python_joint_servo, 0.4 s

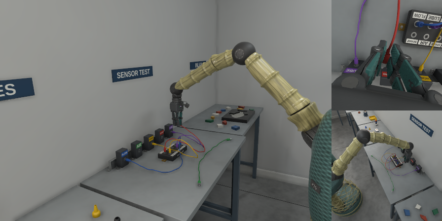R joints 144 20 -28 79 2 -60 0, 734 -672 152, 0 0 -100, 57 82 0, 13. Torso joints 530. Base. Camera 666 799 590, 9 -97 -23, -100 -9 -4
arm.servo_j([2.518, 0.358, -0.493, 1.382, 0.028, -1.049, -0.003])
arm.gripper.move(0.013)
torso.move(0.530)
base.move(0.000, 0.000, 0.000)

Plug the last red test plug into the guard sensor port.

arm.servo_j([2.389, 0.420, -0.405, 1.298, 0.000, -0.987, -0.118])
arm.gripper.move(0.000)
